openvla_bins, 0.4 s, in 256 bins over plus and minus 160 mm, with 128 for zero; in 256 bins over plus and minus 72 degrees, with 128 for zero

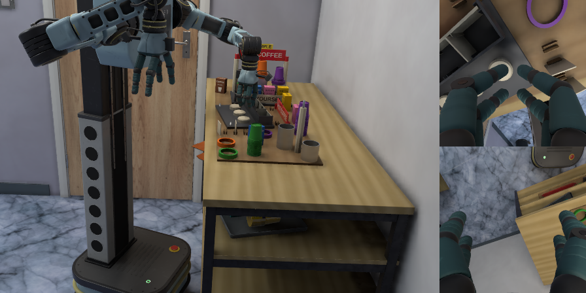R -169 -161 1168, -6 92 39, 35 -34 87, 112, tips 19 -66 131, 19 66 131, -19 66 131, -19 -66 131. L 104 -169 1748, -5 92 39, -41 33 -85, 10, tips 19 13 131, 19 -13 131, -19 -13 131, -19 14 131. Base. Camera 619, 6 -92 -39

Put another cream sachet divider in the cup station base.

128 128 128 128 128 128 255 128 128 128 128 128 128 128 128 128 128 128 128 96 140 101 126 162 142 22 128 128 128 128 128 128 128 128 128 128 128 128 128 128 128
